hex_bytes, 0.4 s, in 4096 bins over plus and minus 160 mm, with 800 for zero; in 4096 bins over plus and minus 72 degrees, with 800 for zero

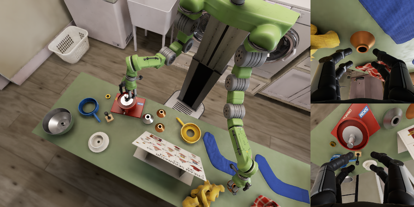R -155 836 458, -26 95 -20, 62 0 -78, 40, tips 18 -28 147, 18 28 147, -18 27 146, -18 -28 146. L 538 1025 -78, 16 87 -47, 95 0 32, 49, tips 18 32 147, 18 -32 147, -18 -32 147, -18 32 147. Base. Camera 1080, 3 90 43, 100 -3 0

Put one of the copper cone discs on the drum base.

7FE805801800800800AD28008008008008008008008008008008008008018008B18008008009C2800800800800800800800800800800800800800800800
